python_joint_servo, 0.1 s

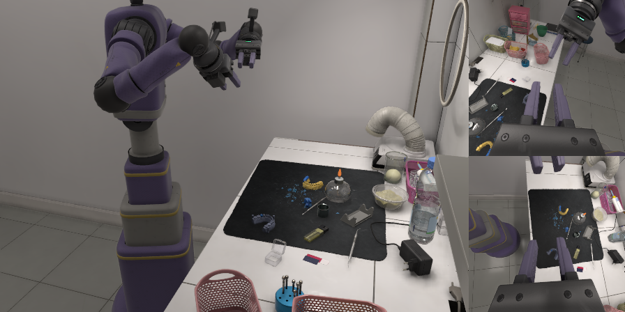R joints -16 66 49 110 111 -91 118, 290 -305 384, 42 60 -68, 90 -34 25, 27. L joints 65 -1 -52 82 94 -58 143, 337 -202 411, -16 -94 -32, -99 16 2, 19. Torso joints 451. Camera 271 -1286 643, 2 91 -42, 100 -4 -2
right.servo_j([-0.271, 1.150, 0.852, 1.919, 1.941, -1.585, 2.053])
right.gripper.move(0.027)
left.servo_j([1.142, -0.012, -0.916, 1.429, 1.637, -1.018, 2.502])
left.gripper.move(0.019)
torso.move(0.451)

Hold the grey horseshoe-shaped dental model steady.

right.servo_j([-0.266, 1.148, 0.880, 1.926, 1.923, -1.538, 2.205])
left.servo_j([1.208, -0.104, -0.928, 1.306, 1.613, -1.007, 2.507])
left.gripper.move(0.016)
